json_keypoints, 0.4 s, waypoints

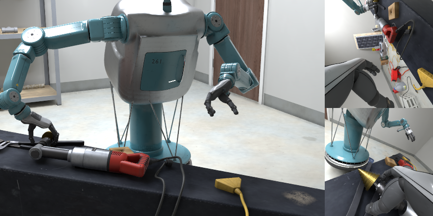R 229 -549 490, -25 8 -97, 41 91 -3, 66, tips 15 6 125, 21 87 125, 4 88 125. L 614 33 632, 81 -10 -58, 6 99 -8, 85, tips 15 3 124, 21 -96 125, 4 -97 125. Camera 1961 -900 1101, -86 43 -27, 45 89 0
{"right": {"points": [258.6, -559.1, 605.7, 211.1, -588.3, 491.0, 246.7, -509.8, 488.7], "thumb": [14.9, 6.1, 124.7], "index": [21.2, 87.1, 125.3], "middle": [3.7, 87.6, 125.3]}, "left": {"points": [516.8, 45.6, 701.4, 617.1, 85.4, 627.3, 610.3, -18.6, 636.1], "thumb": [14.8, 3.1, 124.0], "index": [21.2, -96.2, 125.1], "middle": [4.4, -96.8, 125.2]}}

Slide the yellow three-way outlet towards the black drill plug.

{"right": {"points": [267.6, -547.1, 744.3, 220.6, -576.2, 629.5, 256.0, -498.2, 627.2], "thumb": [14.3, 6.0, 123.9], "index": [21.2, 87.3, 125.3], "middle": [4.2, 87.7, 124.6]}, "left": {"points": [516.9, 45.7, 701.6, 617.2, 85.6, 627.4, 610.4, -18.8, 636.3], "thumb": [15.0, 3.3, 123.9], "index": [21.5, -96.7, 124.8], "middle": [4.6, -96.9, 125.2]}}
